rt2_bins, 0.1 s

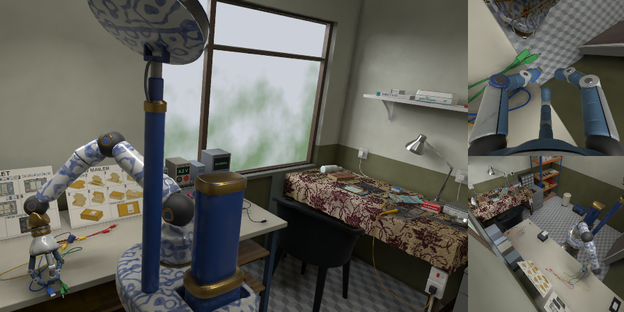R 275 355 61, -43 -5 -90, -53 82 21, 34, tips 0 -25 146, 21 12 147, -22 12 147. Base. Camera -875 546 818, 75 -61 -26, -61 -79 9

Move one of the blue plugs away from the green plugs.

0 128 128 124 128 128 132 206 128 130 127 125 126 127 131 126 127 128 128 128
